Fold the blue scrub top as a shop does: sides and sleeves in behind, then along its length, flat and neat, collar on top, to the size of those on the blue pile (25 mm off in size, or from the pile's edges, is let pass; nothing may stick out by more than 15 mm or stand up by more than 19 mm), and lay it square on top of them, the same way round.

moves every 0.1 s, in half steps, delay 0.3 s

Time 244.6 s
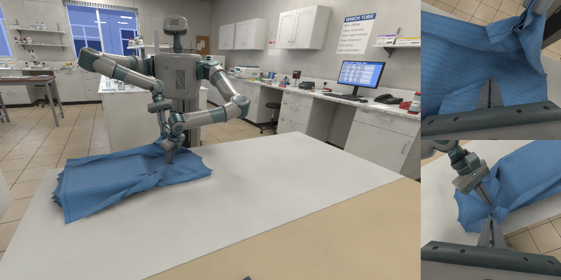C523 R440605518521587455404526505006e352512524 L451637492477592532555485582003e541561510

L508502524508498506500
L507504522507498504500
L505504518507498504500
L504504512
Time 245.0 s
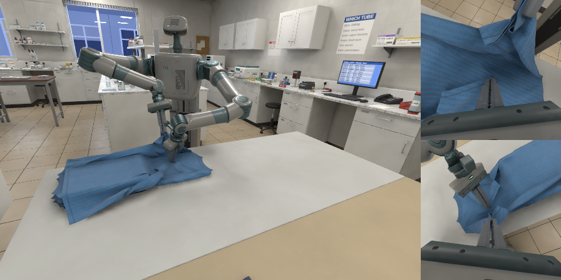C523 R440605518521587455404526505006e352512524 L453637496475590536554482582003e544562511

hold
hold
hold
hold
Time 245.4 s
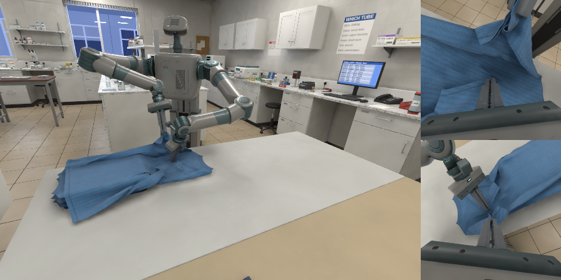C523 R440605518521587455404526505006e352512524 L454638498472588538554481582003e546563513

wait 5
L498498503498500499527
hold
hold
L499502502501500498500
hold
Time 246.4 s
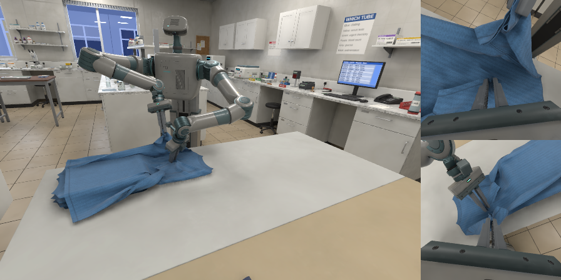C523 R440605518521587455404526505006e352512524 L454637498473588538554481582030e546563513

hold
L499500502
hold
hold
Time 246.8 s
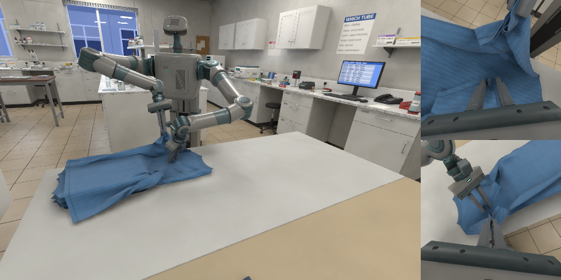C523 R440605518521587455404526505006e352512524 L454637498473588538554481582030e545563512

L500500500
hold
L500498500
hold
L500494500499498497500
L501490498
L503480495498498496500
L507470490498498496500
L509460487498496496500
L512454482498496496500
